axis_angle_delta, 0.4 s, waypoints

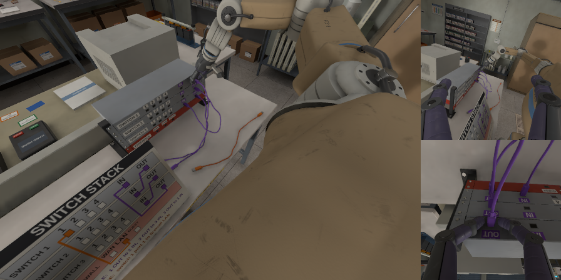R 497 -480 1009, 49 1 -87, -1 100 0, 21, tips 0 -19 146, 0 19 146. L 318 180 1325, 20 -98 -7, -93 -21 30, 126, tips 0 75 146, 0 -74 147. Base. Head -50 56. Camera 63 -55 1415, 36 -43 -83, -77 -64 0

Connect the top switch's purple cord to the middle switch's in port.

right position: -1.1 0.4 2.0; rotation: -0.03 0.01 1.00 1.5; gripper: 2.7; thumb: 0.0 -0.3 0.0; index: 0.0 0.2 0.0
left position: 0.0 0.0 0.0; rotation: -0.35 -0.93 0.06 0.1
base: 0.0 0.0 0.0
